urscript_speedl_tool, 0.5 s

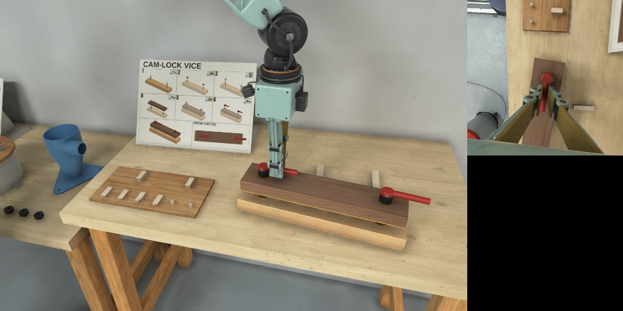R 90 531 752, 0 100 0, 36 0 93, 13. Camera 1490, -2 55 84, 100 4 0

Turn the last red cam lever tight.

speedl(in_tool([0.001, 0.002, 0.000, 0.00, 0.00, -0.01]), a=5)
rq_move(214)
